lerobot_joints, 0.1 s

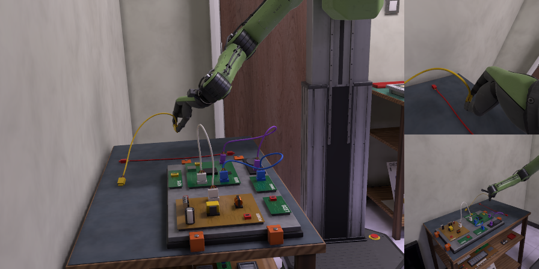R joints 1 47 65 -103 139, 245 -656 907, -12 -39 -91, -85 -43 30, 6, tips 17 31 124, 16 59 125, 7 45 62, -10 43 56. Torso joints 837. Base. Camera 1671 -613 1271, -96 3 -27, 4 100 -5
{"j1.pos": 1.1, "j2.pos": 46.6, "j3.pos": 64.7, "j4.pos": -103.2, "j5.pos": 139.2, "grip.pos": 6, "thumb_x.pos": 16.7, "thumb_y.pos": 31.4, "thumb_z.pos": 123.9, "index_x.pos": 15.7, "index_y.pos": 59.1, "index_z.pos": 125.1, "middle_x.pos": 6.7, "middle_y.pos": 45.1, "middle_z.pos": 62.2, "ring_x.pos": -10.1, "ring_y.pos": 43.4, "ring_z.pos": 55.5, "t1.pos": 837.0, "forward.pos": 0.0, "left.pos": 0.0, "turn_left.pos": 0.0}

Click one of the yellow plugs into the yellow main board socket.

{"j1.pos": -4.1, "j2.pos": 45.7, "j3.pos": 78.1, "j4.pos": -97.3, "j5.pos": 145.6, "grip.pos": 0, "thumb_x.pos": 20.2, "thumb_y.pos": 54.8, "thumb_z.pos": 115.2, "index_x.pos": 20.1, "index_y.pos": 36.1, "index_z.pos": 115.2, "middle_x.pos": 6.6, "middle_y.pos": 45.2, "middle_z.pos": 62.2, "ring_x.pos": -10.1, "ring_y.pos": 43.5, "ring_z.pos": 55.5, "t1.pos": 837.0, "forward.pos": 0.0, "left.pos": 0.0, "turn_left.pos": 0.0}
